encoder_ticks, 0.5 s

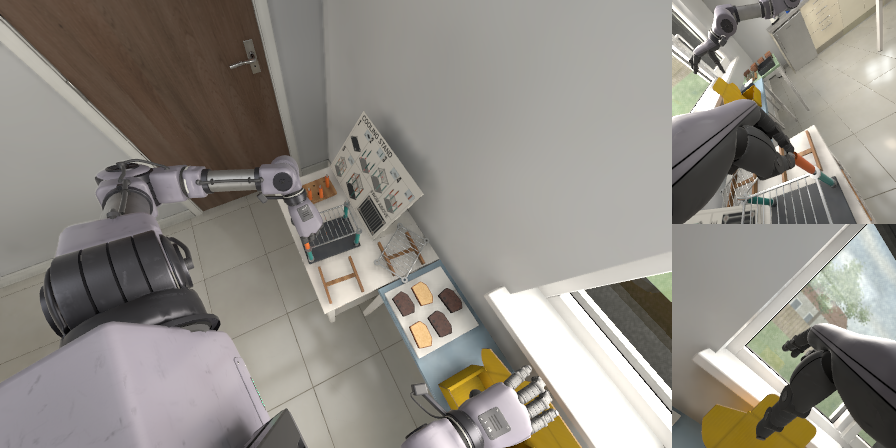R joints -25 3 140 158 40 -165, 427 -211 1128, 62 -24 -74, 75 -7 65, 96, tips 15 -12 123, 26 105 124, 5 106 125, -16 106 122, -40 102 103. L joints -22 62 122 93 -72 -75, 282 340 1018, -1 -4 -100, 9 100 -4, 0, tips 15 -37 124, 21 -54 126, 5 -45 63, -12 -43 56, -28 -40 50. Torso joints 630. Base. Head 55 65. Camera 195 50 1722, 24 35 -90, 82 -57 0
1763,2080,3641,3843,2501,169,96,15,-12,123,26,105,124,5,106,125,-16,106,122,-40,102,103,1797,2752,3436,3107,1225,1197,0,15,-37,124,21,-54,126,5,-45,63,-12,-43,56,-28,-40,50,630,0,0,2048,2678,2783

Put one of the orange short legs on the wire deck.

1763,2081,3642,3843,2502,170,96,15,-12,123,26,105,124,5,106,125,-16,106,122,-40,102,103,1803,2736,3429,3096,1212,1193,0,18,-48,121,20,-43,122,5,-45,63,-12,-42,56,-27,-40,51,630,0,0,2048,2676,2783
